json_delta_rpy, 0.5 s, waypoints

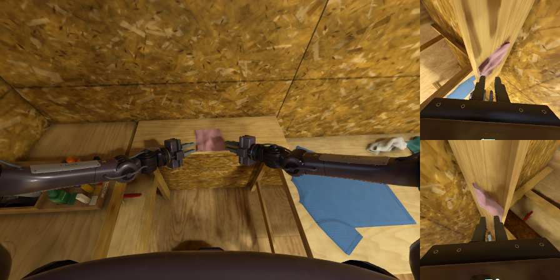R 559 -80 1052, 56 70 -44, -60 -3 -80, 16. L 550 79 1050, 60 -68 -43, 61 4 79, 19. Base. Head 0 52. Camera 132 0 1635, 62 0 -79, 0 -100 0

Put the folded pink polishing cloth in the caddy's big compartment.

{"right": {"position": {"x": -10.4, "y": -25.6, "z": 12.0}, "rotation": {"roll": 1.2, "pitch": 2.1, "yaw": -0.9}}, "left": {"position": {"x": -23.8, "y": -9.3, "z": 0.9}, "rotation": {"roll": -18.2, "pitch": 16.8, "yaw": 17.0}}, "base": {"forward": -0.2, "left": -0.2, "turn_left": 0.0}, "head": {"pan": -0.1, "tilt": 0.0}}
